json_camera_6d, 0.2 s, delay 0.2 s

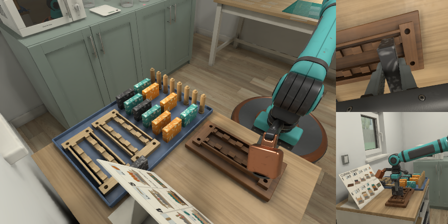R 296 118 618, 1 71 70, 75 46 -47, 25. Camera 1436, -1 -71 -70
{"arm": {"position": [0.296, 0.118, 0.618], "rotation": [0.658, -0.531, 0.534, 0.753, 0.457, -0.473], "gripper": 0.025}}

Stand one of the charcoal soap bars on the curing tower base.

{"arm": {"position": [0.295, 0.124, 0.626], "rotation": [0.658, -0.531, 0.534, 0.753, 0.457, -0.474], "gripper": 0.000}}
